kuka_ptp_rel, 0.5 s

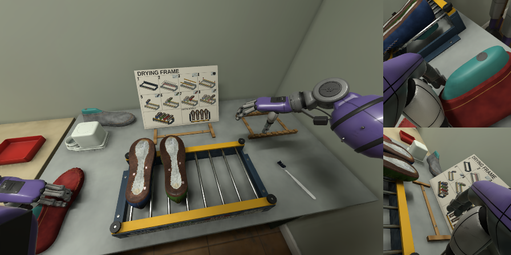R joints 74 51 -48 86 106 -63 -52, 544 -180 193, 9 24 -97, 33 91 26, 93, tips 15 -7 125, 21 101 125, 4 101 125, -13 101 121. L joints -27 63 37 87 110 -81 -103, 235 491 56, -1 0 -100, -24 97 0, 93, tips 15 9 124, 21 -98 127, 4 -102 125, -12 -102 122. Torso joints 468. Base. Head 6 46. Camera 149 8 557, 69 7 -72, 10 -100 0

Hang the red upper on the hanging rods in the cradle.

R: GRIP(93.2)
L: PTP_REL {A1 2.04, A2 0.11, A3 -3.58, A4 -1.75, A5 -0.05, A6 1.37, A7 -1.50}
L: GRIP(92.3)
L: SET_thumb({thumb_x 0.0, thumb_y -3.1, thumb_z 0.1})
L: SET_index({index_x -0.1, index_y 1.2, index_z 0.3})
L: SET_middle({middle_x 0.0, middle_y 2.6, middle_z 0.0})
L: SET_ring({ring_x 0.0, ring_y 1.9, ring_z 0.0})
